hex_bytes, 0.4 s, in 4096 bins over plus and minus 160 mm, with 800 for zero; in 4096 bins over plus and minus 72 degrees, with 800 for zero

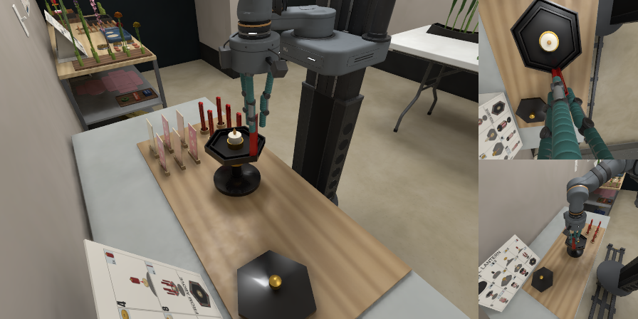R 27 338 553, 1 100 0, 32 0 95, 24. Base. Camera 594, -2 63 77, 100 3 0

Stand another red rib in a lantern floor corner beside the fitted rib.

7FD7FC7B7800800800B8B800800800
